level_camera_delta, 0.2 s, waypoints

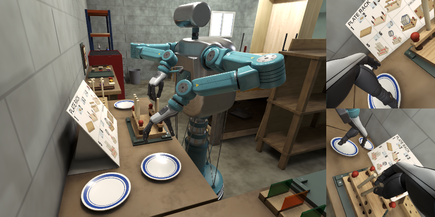R -34 334 917, -2 100 -1, -73 -2 -69, 3, tips 15 37 124, 24 56 125, 6 54 125. L -10 411 671, 0 100 0, 95 0 32, 96, tips 15 12 123, 21 -106 124, 4 -106 125. Base. Camera 516, 0 39 92, 100 -1 0

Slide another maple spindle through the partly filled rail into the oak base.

R500504500500500500497t501509497i499495498m500496498 L500500500 B500500500
